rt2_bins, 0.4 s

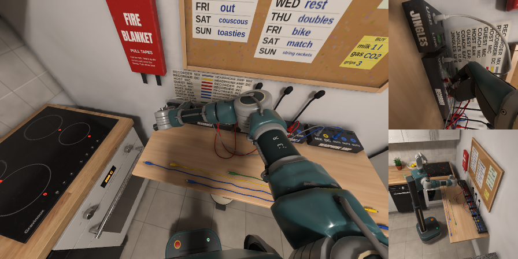R 639 -72 997, 10 -70 -70, 98 -4 17, 1, tips 16 35 124, 16 59 125, 6 44 66, -10 41 58, -22 41 53. Base. Head -7 52. Camera 130 -11 1536, 61 -7 -79, -12 -99 0

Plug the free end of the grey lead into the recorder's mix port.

0 113 117 145 163 109 112 254 128 125 129 127 131 130 128 128 127 128 129 127 128 128 127 128 128 128 128 128
